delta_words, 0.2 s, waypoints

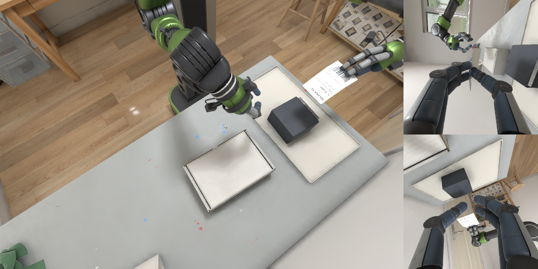R 115 479 295, 54 76 36, -33 -20 92, 12, tips 0 -15 146, 12 14 146, -12 14 147. L 371 470 369, -94 7 -33, 7 100 3, 0, tips 0 6 145, 12 -6 146, -12 -7 146. Base. Camera 1497, -6 92 38, 100 6 0

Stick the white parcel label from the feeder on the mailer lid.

R up 3 open 1t500500500i500500500m500500500 L up 3 away 1 open 1t500488493i500511495m500511495 B500500500
